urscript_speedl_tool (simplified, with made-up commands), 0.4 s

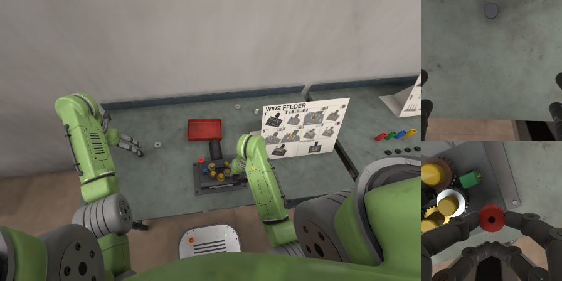R 126 696 250, 0 100 -1, 98 0 -20, 19, tips 19 -17 145, 18 18 145, -18 4 145, -18 -5 146. L -368 597 319, 0 100 0, 99 0 14, 126, tips 18 74 147, 18 -74 147, -18 -74 147, -18 74 147. Base. Head -8 58. Camera 821, 0 85 53, 100 0 0

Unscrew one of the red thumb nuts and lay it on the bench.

right: speedl(in_tool([0.008, 0.021, 0.001, 0.02, 0.01, -1.33]), a=5)
right: rq_move(247)
right: set_thumb([0.000, 0.000, 0.000])
right: set_index([0.000, 0.000, 0.000])
right: set_middle([0.000, 0.000, 0.000])
right: set_ring([0.000, 0.000, 0.000])
left: speedl(in_tool([0.000, 0.000, 0.000, 0.00, 0.00, 0.00]), a=5)
left: rq_move(0)
left: set_thumb([0.000, 0.000, 0.000])
left: set_index([0.000, 0.000, 0.000])
left: set_middle([0.000, 0.000, 0.000])
left: set_ring([0.000, 0.000, 0.000])
set_base([0.000, 0.000, 0.000])
set_head([0.00, 0.00])
